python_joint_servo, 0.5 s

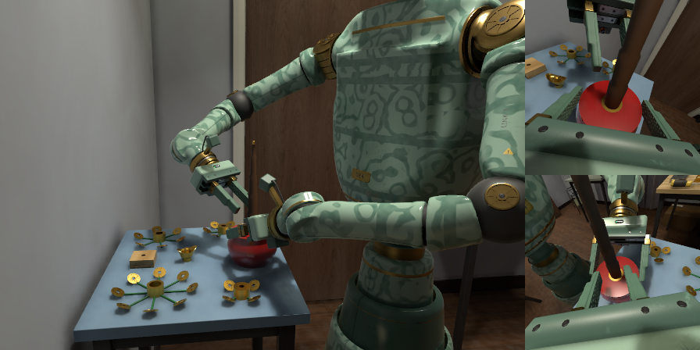R joints 59 43 -78 86 -77 77 -115, 402 -102 123, -35 77 -53, 91 40 -1, 38. L joints 37 25 -68 91 -96 37 -73, 390 -69 74, 5 -91 -42, -100 -5 -1, 100. Torso joints 368. Base. Camera 744 632 383, -46 -86 -23, -88 47 2
right.servo_j([1.025, 0.746, -1.363, 1.495, -1.337, 1.351, -2.001])
right.gripper.move(0.038)
left.servo_j([0.647, 0.444, -1.194, 1.586, -1.679, 0.649, -1.271])
left.gripper.move(0.100)
torso.move(0.368)
base.move(0.000, 0.000, 0.000)

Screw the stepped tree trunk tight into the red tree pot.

right.servo_j([0.974, 0.667, -1.382, 1.499, -1.375, 1.243, -1.925])
left.servo_j([0.647, 0.443, -1.194, 1.586, -1.682, 0.646, -1.272])
left.gripper.move(0.095)
